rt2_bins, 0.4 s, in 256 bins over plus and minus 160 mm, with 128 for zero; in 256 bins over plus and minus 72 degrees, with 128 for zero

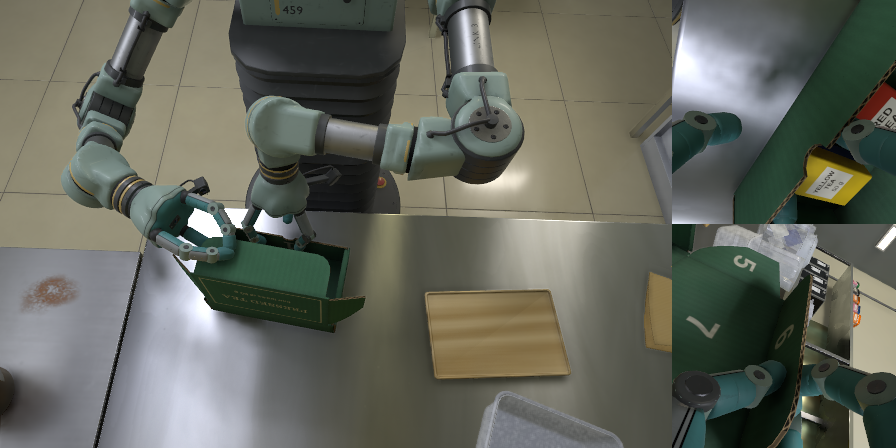R 545 -101 202, 46 89 -2, 7 -2 100, 0, tips 0 -7 145, 6 7 141, -3 5 145. L 445 -46 53, 24 -3 -97, 59 80 13, 61, tips 0 38 146, 33 -19 147, -33 -19 147. Base. Camera 791 48 789, -45 0 -89, -4 100 2

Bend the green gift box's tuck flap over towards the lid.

0 134 127 118 126 111 124 205 128 128 128 128 128 128 127 127 128 128 128 128 128 128 128 147 128 128 128 128 128 128 128 128 128 128 128 128
